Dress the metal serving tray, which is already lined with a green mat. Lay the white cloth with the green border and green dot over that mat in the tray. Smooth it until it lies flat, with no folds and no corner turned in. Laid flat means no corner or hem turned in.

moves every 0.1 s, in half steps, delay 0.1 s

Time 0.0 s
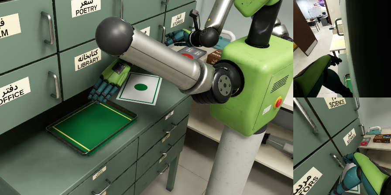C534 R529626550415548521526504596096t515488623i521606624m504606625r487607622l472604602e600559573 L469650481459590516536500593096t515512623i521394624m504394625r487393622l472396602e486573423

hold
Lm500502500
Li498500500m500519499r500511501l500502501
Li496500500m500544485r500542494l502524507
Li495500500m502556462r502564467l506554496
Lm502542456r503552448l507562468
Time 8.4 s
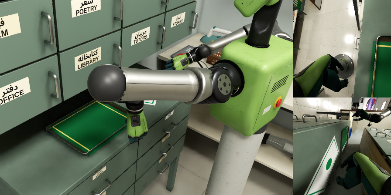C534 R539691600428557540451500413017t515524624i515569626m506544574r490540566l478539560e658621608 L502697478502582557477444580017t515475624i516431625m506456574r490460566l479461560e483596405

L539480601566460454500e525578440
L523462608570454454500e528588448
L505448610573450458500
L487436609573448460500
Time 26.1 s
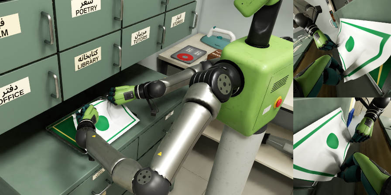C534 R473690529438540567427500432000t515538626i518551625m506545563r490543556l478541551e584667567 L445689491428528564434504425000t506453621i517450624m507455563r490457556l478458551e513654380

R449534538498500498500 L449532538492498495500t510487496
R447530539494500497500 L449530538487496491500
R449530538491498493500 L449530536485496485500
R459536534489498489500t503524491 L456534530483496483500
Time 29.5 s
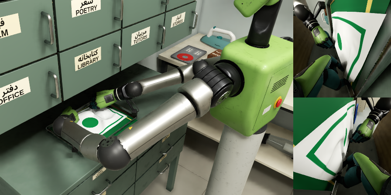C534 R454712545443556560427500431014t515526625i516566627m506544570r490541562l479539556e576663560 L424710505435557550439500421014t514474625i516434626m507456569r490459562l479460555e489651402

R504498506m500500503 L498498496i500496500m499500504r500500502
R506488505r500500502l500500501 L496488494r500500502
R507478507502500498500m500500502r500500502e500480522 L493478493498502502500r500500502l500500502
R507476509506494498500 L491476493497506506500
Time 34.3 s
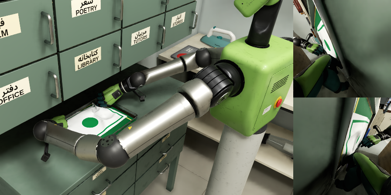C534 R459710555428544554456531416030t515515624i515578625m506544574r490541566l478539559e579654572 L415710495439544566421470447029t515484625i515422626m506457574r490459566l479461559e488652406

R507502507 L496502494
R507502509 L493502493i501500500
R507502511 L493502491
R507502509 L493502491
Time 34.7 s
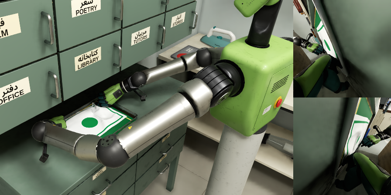C534 R460710556428544554456531416031t515515624i514579625m506544574r490541566l478539559e580654574 L414710494439544566421470447030t515484625i515421626m506457574r490459566l479461559e488652406

R507502509 L493502491
R507502509i501498499 L493502491i501502500
R505500510 L493502491
R503500508i501498500 Li501502499
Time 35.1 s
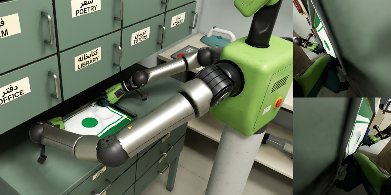C534 R462711558428544554456531416030t515515624i514578625m506544574r490541566l478539559e581654575 L413710492439544566421470447030t515484625i515421626m506457574r490459566l479461559e488652406

Li501502499
hold
Ri501499500 Li501501500
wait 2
R500502500
hold
Li500500501
R502502502 L498502498
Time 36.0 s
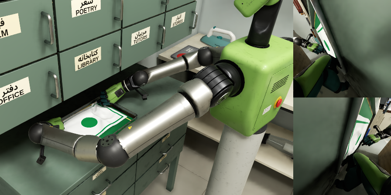C534 R462710559428544554456531416030t515515624i515577625m506544574r490541566l478539559e582653576 L412710491439544566421469447029t515484625i515423625m506457574r490459566l479461559e488652406

R504502506i500500501
R507502509 L496502498i501500500
R507502509 L496502496
R505500508 L498500496
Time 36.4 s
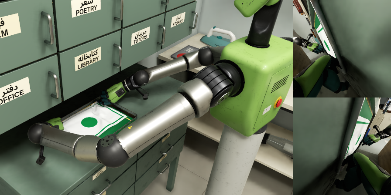C534 R463710560428544554455531416031t515515624i514579626m506544574r490541566l478539559e583653577 L412710491439544566421469447030t515484625i515422626m506457574r490459566l479461559e488652406

R502494506 L498494498
R500486502 L498486500
R498478498 L500478502i500501500
R500470498i500500499 L500470500i499500500
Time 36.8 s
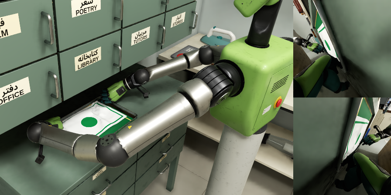C534 R463709561428544554456531416030t515515624i515577626m506544574r490541566l478539559e583652578 L412708491439544566421469447030t515484625i516422626m506457574r490459566l479461559e488651405

R500464500 L500462500
R500470500 L500470500
R500486498 L500486500
R500496500
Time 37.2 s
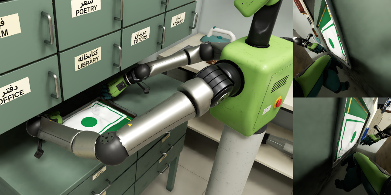C534 R463702561428544554455531416030t515515624i515577625m506544574r490541566l478539559e583649580 L412702491439544566421469447030t515484625i515422626m506457574r490459566l479461559e487647403

hold
hold
R485502483 L511502515
R471504464 L521504530
R462506453 L527506540
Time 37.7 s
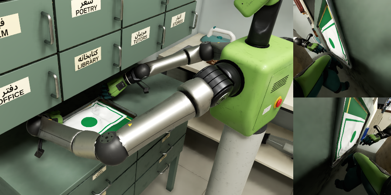C534 R462702559428544554455531416030t515515624i515577625m506544574r490541566l478539559e582649579 L412702492439544566421469447030t515484625i515422626m506457574r490459566l479461559e487647403

R460506451 L530504544
R460504449e465516443 L530504546
R460506449e467518441 L528506544
R466512459e471510446 L525510538
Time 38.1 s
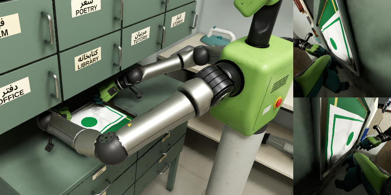C534 R453703549428544554456531416030t515515624i515577625m506544574r490541566l478539559e574651568 L419703501439544566421469447030t515484625i515422626m506457574r490459566l479461559e487648404

R475516468e478506456 L522516528
R486518479 L515518517
R497516486 L513520507
R505516490 L512518497
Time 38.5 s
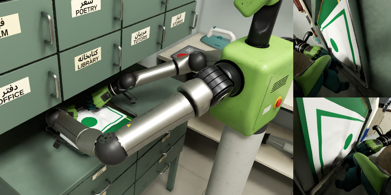C534 R448707541429544554456531416030t515515624i515577625m506544574r490541566l478539559e569652558 L423706508439544566421469447030t515484625i515422626m506457574r490459566l479461559e487651406

R511514489 L513514491
R515508489 L515506489e509502485
R519504488 L517504487
R519502488 L517500487
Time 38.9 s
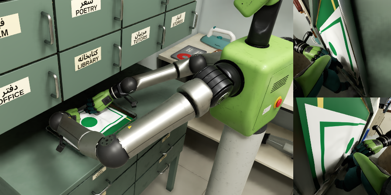C534 R450709539428544554456531416030t515515624i515577625m506544574r490541566l478539559e570655558 L426709506439544566421469447030t515484625i515422626m506457574r490459566l479461559e488652404

R515500489 L515500489
R509498493 L511500493
hold
hold
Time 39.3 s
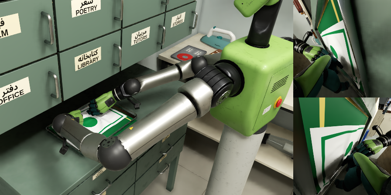C534 R453709537428544554456531416030t515515624i515577625m506544574r490541566l478539559e573658560 L429709504439544566421469447030t515484625i515422626m506457574r490459566l479461559e490650401

hold
R509502491 L509502493
R521502484 L521502484
R527502482 L526502480
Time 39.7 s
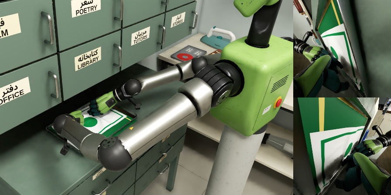C534 R454710535428544554456531416030t515515624i515577625m506544574r490541566l478539559e573658560 L431709503439544566421469447030t515484625i515422626m506457574r490459566l479461559e490649400

R527500482 L526500480
R526500480 L526500480
R528500480 L526500480
R527500482 L526502480
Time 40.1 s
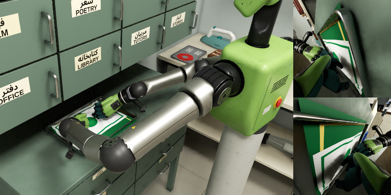C534 R460710531428544554456531416030t515515624i515577625m506544574r490541566l478539559e577662562 L437709498439544566421469447030t515484625i515422626m506457574r490459566l479461559e492645395

R527500482 L527500482
R527500482 L526500480
R529502482 L526500478
R529502482 L522500478
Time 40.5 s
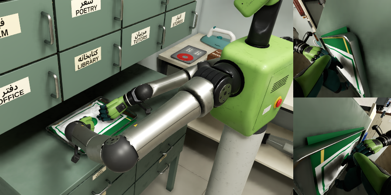C534 R466710527428544554456531416030t515515624i515577625m506544574r490541566l478539559e580666564 L443709494439544565421469447030t515484625i515422626m506457574r490459566l479461559e493639390

R529500484 L524500478
R529500486 L522500476
R531500483 L524500476
R531500485 L524500476
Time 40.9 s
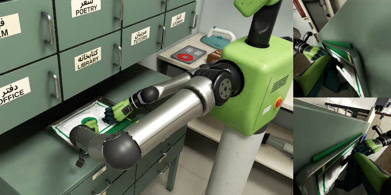C534 R473710523428544554456531416030t515515624i515577625m506544574r490541566l478539559e584669565 L448709489438544565421469447030t515484625i515422626m506457574r490459566l479461559e495633387

R529498486 L522500478
R527492488 L520492478e518492478
R526484494 L516484477e530502471
R526476504 L506474473e536508469
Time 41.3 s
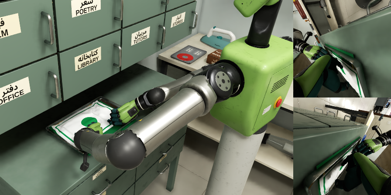C534 R479708520428544554456531416030t515515624i515577625m506544574r490541566l478539559e588672566 L452708484439544565421469447030t515484625i515422626m506457574r490459566l479461559e497629383

R525468510 L496466472e538510471
R523466516 L490466473e536512473
R519470514 L490472477e528514480
R511484511 L493482487e517510489
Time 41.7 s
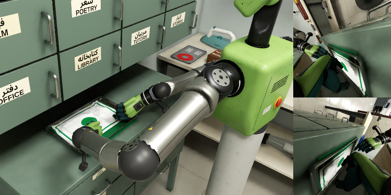C534 R484702522428544554456531416030t515515624i515577625m506544574r490541566l478539559e591670571 L452702478439544565421469447030t515484625i515422626m506457574r490459566l479461559e505631377

L498494496
hold
hold
R516484499t500497500i500504500 L501484484t500502500i500498500e521510488
R534468499t500491500i500509500 L499468466t500508500i500492500e542520476
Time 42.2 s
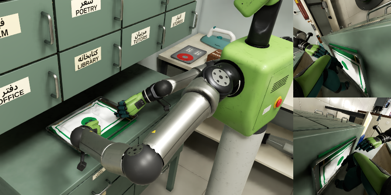C534 R485700524428544554455531416030t515515624i515577625m506544574r490541566l478539559e591669573 L451699477438544565421469447030t515484625i515422626m506457574r490459566l479461559e508632375

R548460500498500500500t500486500i500514500 L502460448500500496500t500513500i500487500e558530471
R554458501494502500500t500483500i500517500 L499458440501498494500t500517500i500483500e564538475
R560460501490504501500t501485500i500513500 L499460436501496492500t500518499i500486500e563544481
R566464500488506499500t500486499i500514499 L498464432501494488500t500516498i500485498e557546487
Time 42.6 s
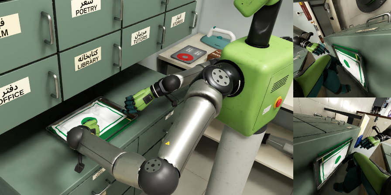C534 R493693524428544554455530416046t515505624i515589625m506544574r490541566l478539559e596668578 L451693468439545565421470447044t515493625i515412626m506457574r490459566l479461559e519638370

R566468500486508499500t500491499 L496468430503492486500e550544494
R566470500486508499500t500495499 L496470428503492486500t501505499e544544500
R564470501486508501500 L498470430503492486500e535544505
R558474501486508501500 L499474438503494486500e525542510
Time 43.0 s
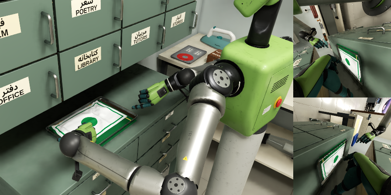C534 R509685523431550552451520415071t515488623i515605624m506544574r490541566l478539559e605670582 L451684451440550563421480442071t515512623i515395624m506457574r490459566l479461559e531648368

R548480500488506499500 L498480448501494488500e515536513
R536484501492504499500 L497484462501496490500e507528511
R518492500496502500500 L499492482e501516508
L498496494
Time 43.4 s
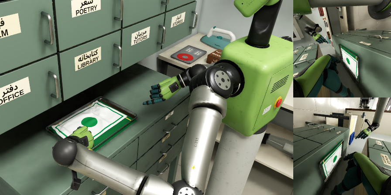C534 R519680523433554550448513416071t515488623i515605624m506544574r490541566l478539559e612672584 L451680440442554561422487438072t515512623i515395624m506457574r490459566l479461559e535656370

R500500500
hold
hold
hold
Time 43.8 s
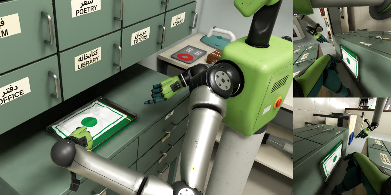C534 R521680524433555550447512416071t515488623i515605624m506544574r490541566l478539559e612672584 L450679438443555561422488438072t515512623i515395624m506457574r490459566l479461559e535657371

hold
hold
hold
hold
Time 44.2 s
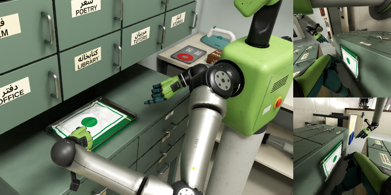C534 R521680524433555550447512416071t515488623i515605624m506544574r490541566l478539559e612672584 L450679438443555561422488438072t515512623i515395624m506457574r490459566l479461559e535657371

hold
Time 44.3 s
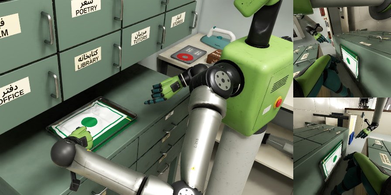C534 R521680524433555550447512416071t515488623i515605624m506544574r490541566l478539559e612672584 L450679438443555561422488438072t515512623i515395624m506457574r490459566l479461559e535657371

hold
hold
hold
hold
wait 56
done
